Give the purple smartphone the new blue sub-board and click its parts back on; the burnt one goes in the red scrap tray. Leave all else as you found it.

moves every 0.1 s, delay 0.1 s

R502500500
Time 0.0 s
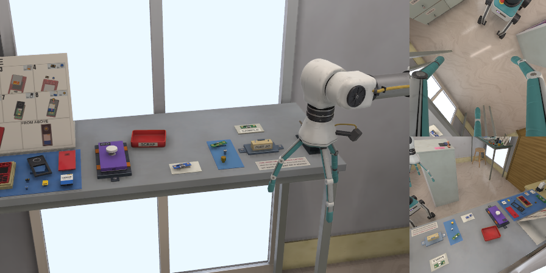C527 R566687546500600500429500430175t500404700i583548700m417548700e657627571

B501499500
B506500500
B513500501
B520501501
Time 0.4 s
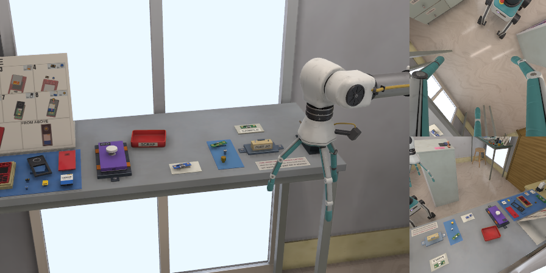C527 R564686548500600500429500430175t500404700i583548700m417548700e654627572

B528503501
B535504501
B540504501
B546505500
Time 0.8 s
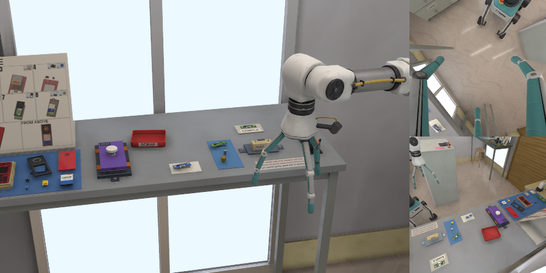C527 R552687558500600500430500429175t500404700i583548700m417548700e641627581

B552507499
B558508498
R505497496 B561506500
B562501506
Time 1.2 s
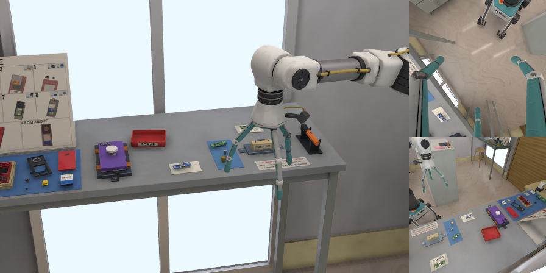C527 R536685572499600501429500429175t500404700i583548700m417548700e623626596

B564501505
B567503503
B569503502
B570504502
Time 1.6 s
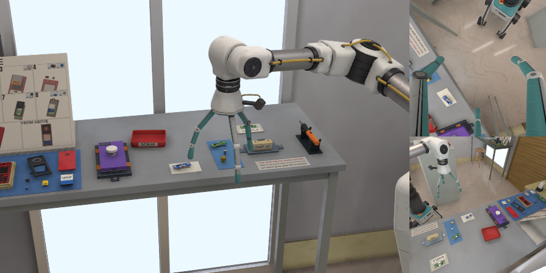C527 R511687591500600500430500429175t500404700i583548700m417548700e598627615

B571505502
B571505502
B570505502
B569505502
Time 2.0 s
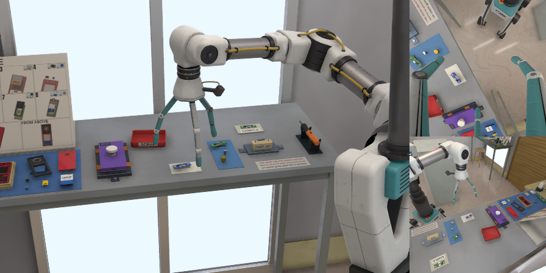C527 R486687611500600500431500428175t500404700i583548700m417548700e573627636

B567505502
B564505502
B560504501
B556504501
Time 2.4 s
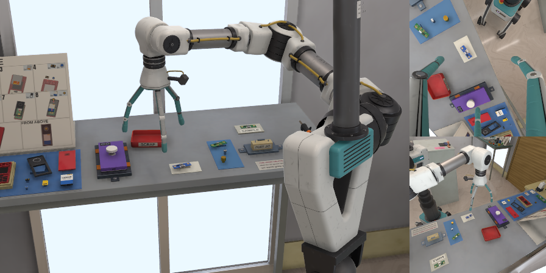C527 R463687629500600500431500428175t500404700i583548700m417548700e551627654

B552504502
B547503502
B541503501
B535502501
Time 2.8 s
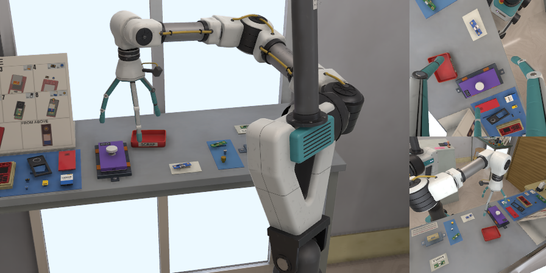C527 R446687642500600500431500427175t500404700i583548700m417548700e534627667

B529502501
B523502501
B516501500
B510500500
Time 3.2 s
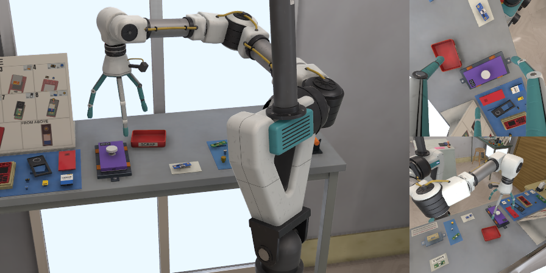C527 R438687649500600500431500427175t500404700i583548700m417548700e526627674

hold
hold
hold
hold
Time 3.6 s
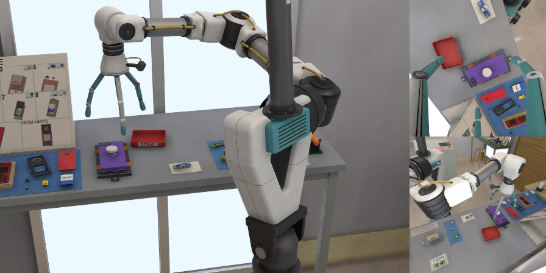C527 R438687649500600500431500427175t500404700i583548700m417548700e525627675

hold
R498499496500495500500t500504500i497498500m503498500
R496498493500490500500t500509500i492495500m508495500
R494499491500486500500t500512500i490494500m510494500
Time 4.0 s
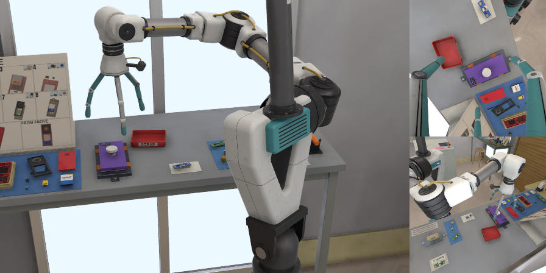C527 R437687649500600500435500424169t500409700i579545700m421545700e524627674

R493499490500484500500t500511500i490495500m510495500
R493499490500484500500t500511500i490495500m510495500
R494499490500484500500t500511500i490495500m510495500
R494501490501484500500t500511500i491494500m509494500
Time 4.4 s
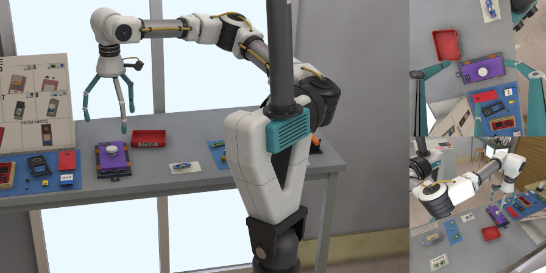C527 R435687646500600500450500414138t500424700i565538700m435538700e521628673

R495503491501484500500t500511500i491494500m509494500
R495506492500484500500t500511500i491494500m509494500
R496507493500484500500t500511500i490495500m510495500
R497509495500485500500t500511500i490495500m510495500
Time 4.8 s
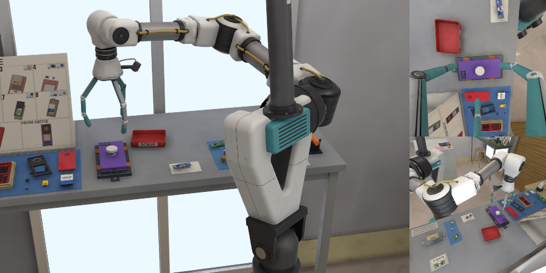C527 R433689643500600500467500406110t500439700i554531700m446531700e519630672

R498509495500485500500t500511500i490494500m510494500e499505500
R499509496500484500500t500512500i490494500m510494500
R499509496500484500500t500512500i490494500m510494500
R499510497500484500500t500512500i490494500m510494500
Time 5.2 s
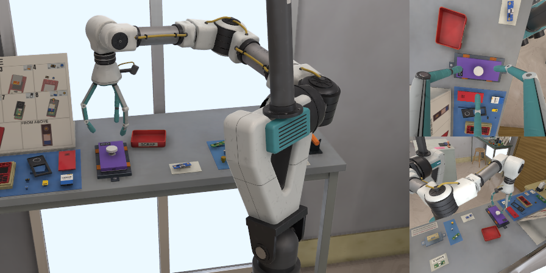C527 R432692642500600500485500401080t500455700i541524700m459524700e518632672

R499510497500484500500t500512500i490494500m510494500
R499510498500484500500t500512500i489494500m511494500
R499509498500484501500t500506500i495497500m505497500
R500509498500485501500t500504500i495497500m505497500
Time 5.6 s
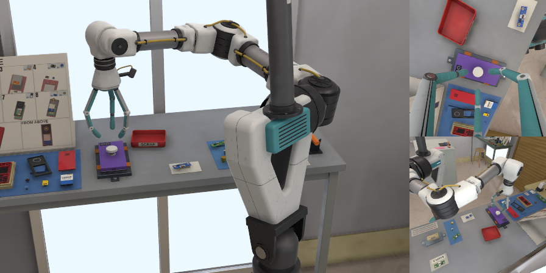C527 R432696642500600500506500400052t500469700i529517700m471517700e518634672

R500510498500485500500t500504499i496497499m504497499
R500512498500488500500t500509498i489494497m511494497
R500512498500491500500t500499500i499499500m501499500
R500509499t500497501i502501501m498501501
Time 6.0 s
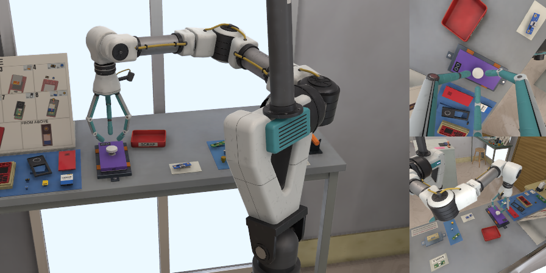C527 R432700642500600500518500402036t500475699i521512698m479512698e518637672

hold
R500501499501499500500
hold
hold
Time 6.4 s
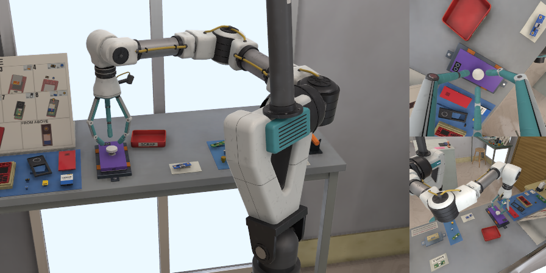C527 R432701642500600500520500402045t500471700i525514700m475514700e518638672

R500499498500500500500
hold
hold
R500498497
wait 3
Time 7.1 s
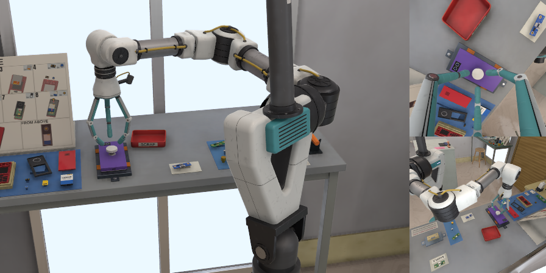C527 R432701641500600500520500402045t500471700i525514700m475514700e518638672

hold
R501508499
R501516499e501507502
R501521499
R500520499
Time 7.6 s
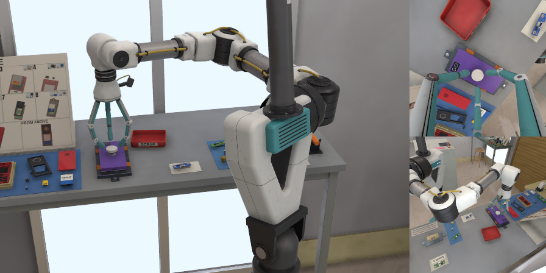C527 R432706642500600500520500402045t500471700i525514700m475514700e518640673

R500516499
R500512499
hold
R501503499
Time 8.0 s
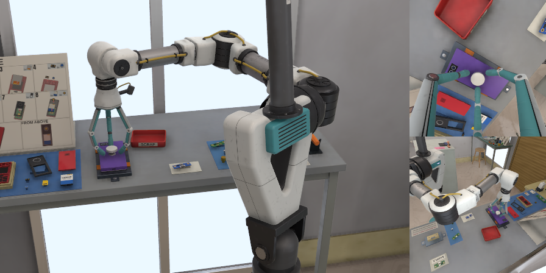C527 R432710642500600500520500402045t500471700i525514700m475514700e518642673

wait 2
R500499498
hold
Rt500506500i495498500m505498500
hold
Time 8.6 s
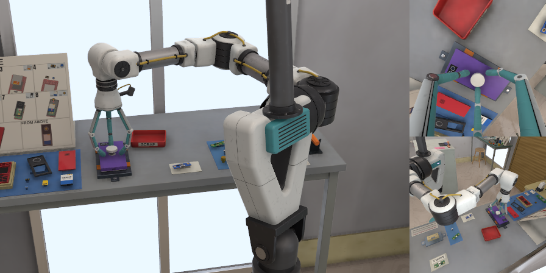C527 R432711642500600500520500402045t500471700i525514700m475514700e518643673

Rt500506500i495498500m505498500
Rt500506500i496497500m504497500
Rt500506500i496497500m504497500
Rt500501500i496497500m504497500
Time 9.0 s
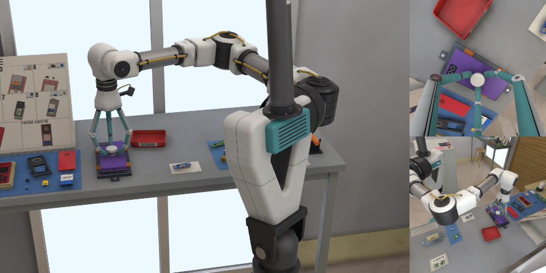C527 R432711642500600500520500402030t500479700i519511700m481511700e518643673

Ri495497500m505497500
Rt500505499i497498499m503498499
Rt500512497i491495497m509495497
Rt500517495i485491494m515492494
R500498499t500516494i483490493m517490493
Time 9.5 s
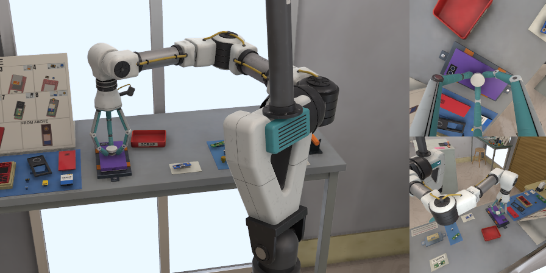C527 R432711642500600500520500402024t500481700i516509699m484509699e518643673

R500496498t500515495
R500494498
R500492498
R500490498
R501489498
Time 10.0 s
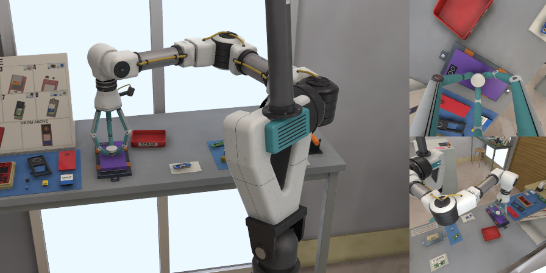C527 R432710642500600500520500402021t500483699i515509699m485509699e518642673

R501493498
R500492499
R500490499
R500488499
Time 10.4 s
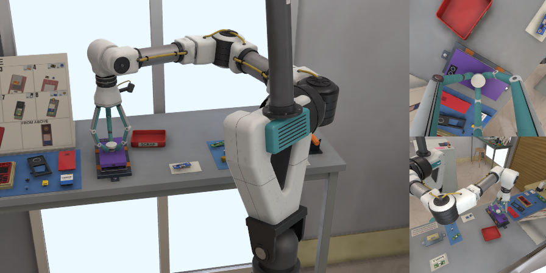C527 R432707642500600500520500402021t500483699i515509699m485509699e518641673

R500489499
hold
hold
hold
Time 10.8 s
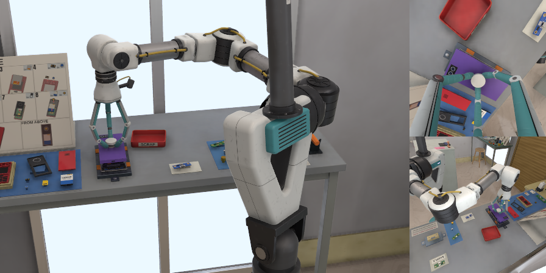C527 R432704642500600500520500402021t500483699i515509699m485509699e518639673

Rt500513496i486489494m514489494
hold
R500498501t500511497i488490495m512490495
R498497512t500509498i491492497m509493497
R496495527t500507498i493494497m507494497
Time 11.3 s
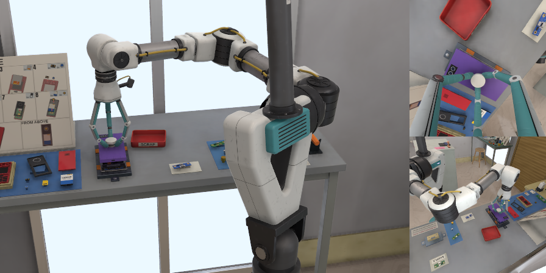C527 R432704642500600500520500402021t500483699i515509699m485508698e518639673

R494496544t500506498i494495498m506495498e505498503
R492497556i495495498m505495498
R491498563t500505499i496496499m504496499
R491499566i497496499
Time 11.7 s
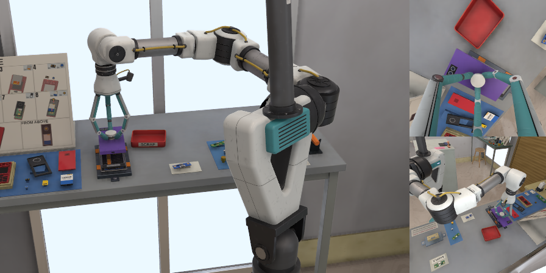C527 R429703660500600500520500402022t500482699i515508699m485508699e520639674

R491500567m503497499
R491502566t500505499
R492509562i497497499
R493517555m503497499e483508489
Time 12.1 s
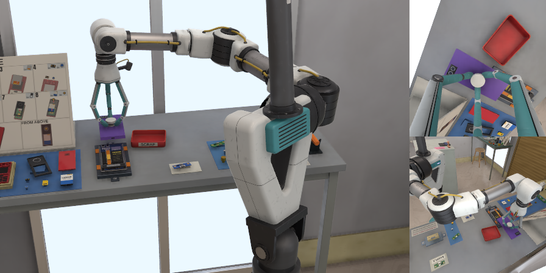C527 R426704680500600499520499402023t500482699i515508699m485508699e517641672

R495524540e486510491
R497526523
R499522509
R499516502m502497499
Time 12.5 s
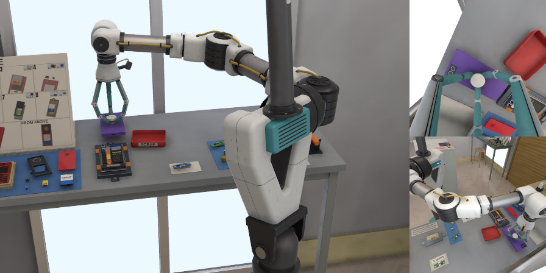C527 R425712693500600499520499402023t500482699i515509699m485508699e514644670

R500508499i498497499
hold
hold
hold
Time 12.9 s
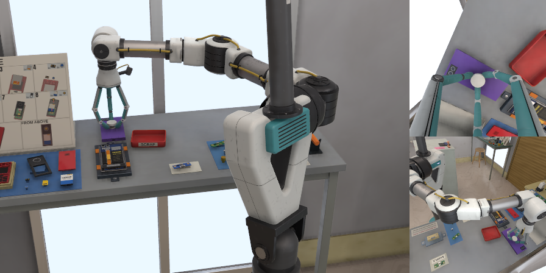C527 R424715694500600500520500402023t500482699i516509699m484509699e514645670

R501500498t500502499i499498499m501498499
Rt500501500i499500500m501500500
Rt500499500i501500500m499500500
Rt500498500i502501500m498501500
Rt500497500i502501500
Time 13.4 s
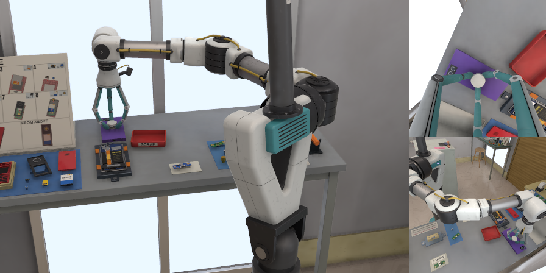C527 R424715693500600500520500402026t500481699i517510699m483510699e515645670

Rt500496500i503502500m497502500
Rt500490500i509505500m491505500
Rt500488500i511506500m490506500
Rt500490501i509505501m493504501
Rt500494501i505503501m496502501
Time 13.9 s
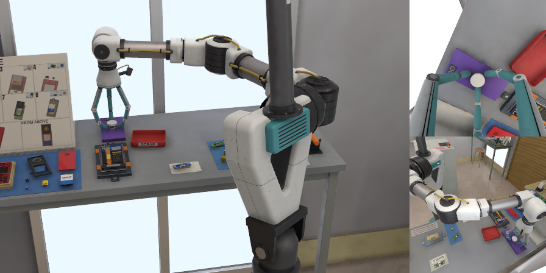C527 R425715693500600500520500402047t500469699i526515699m475515699e514645670

Rt500499501i501501501m499501501
R500500499t500503499i496498499m504498499
Rt500506499i494497499m506497499
Ri494497499
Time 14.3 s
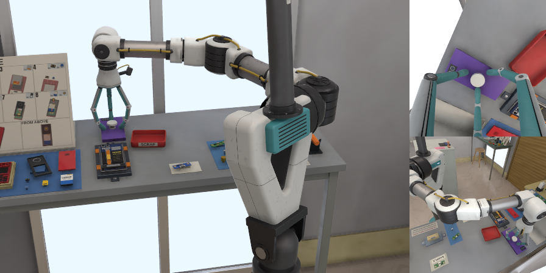C527 R424715694500600500520500402045t500470699i525514699m476514699e514645670

R500492498t500504499i496498499m504498499
R500480498t500504500m502499500
R502468490t500498501i504502501m496502501
R506463475
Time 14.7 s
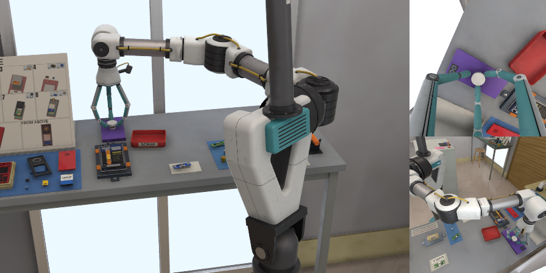C527 R424711693500600500520500402038t500474699i522513698m479512699e514643670

R510468457e515485509
R514479444e517490511
R516491436e518496511
R516497432e513499508
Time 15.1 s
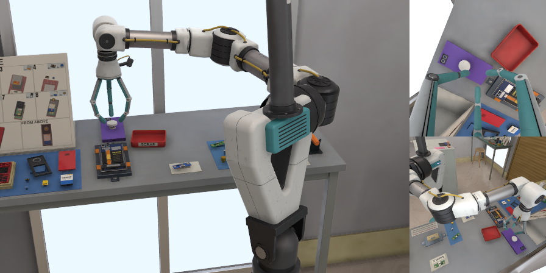C527 R428703677500600501520501402045t500471700i525515699m475514699e520639674

R516499431e510501506
R516498430e505500503
R517499430e502499501
R516499431
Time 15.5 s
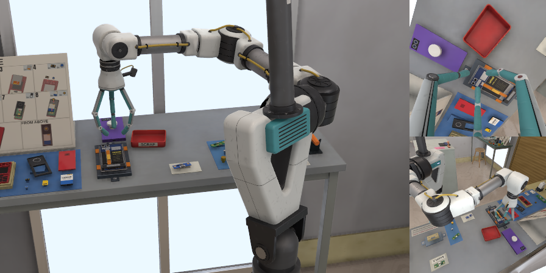C527 R434703654499600501520501402045t500471700i525515699m475514699e523638676

R516500431
R516501431
R514505438
R511512452
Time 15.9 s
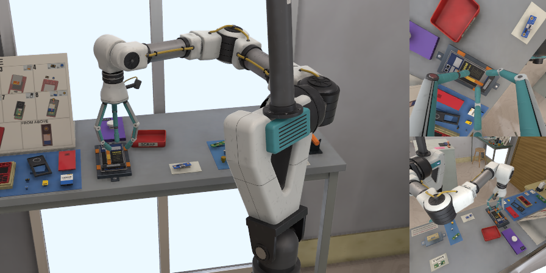C527 R439703632500600501520501402045t500471700i525515699m475514699e520638674

R508514469
R504510484
hold
hold
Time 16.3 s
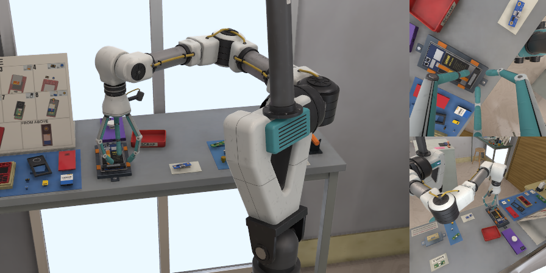C527 R441707624500600500520500402045t500471700i525515699m475514699e518640673

hold
hold
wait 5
R501506499t500502500i499499500m501499500
R501511499500499500500t500506499i493496499m507496499
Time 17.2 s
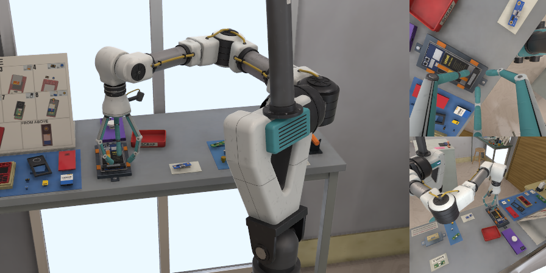C527 R441708624500600500520500402045t500471700i525515699m475514699e518641673

R501514499t500502500i499499500m502499500e502506502
R500512499t500503499i497498499m503498499
R500507499t500499501i501501501m498501501
hold
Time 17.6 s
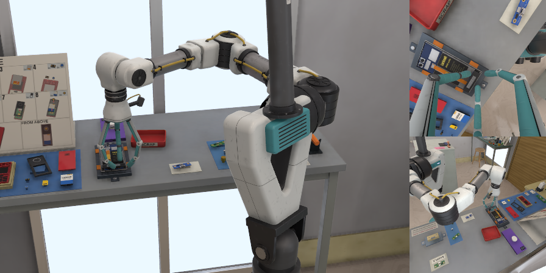C527 R441712625500600500521500402036t500475699i522512699m479512699e519642673

Ri501501501
Rm499501500
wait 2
Rt500507500i495497500m505497500
Rt500507499
Rt500507499i495497500
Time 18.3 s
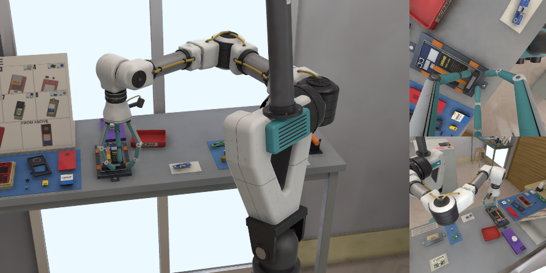C527 R441712624500600500521500402033t500478700i520512700m480512700e519642673

Rt500502500i495497500m505497500
Ri495497500m505497500
Ri495497500m505497500
Ri495497500m505497500
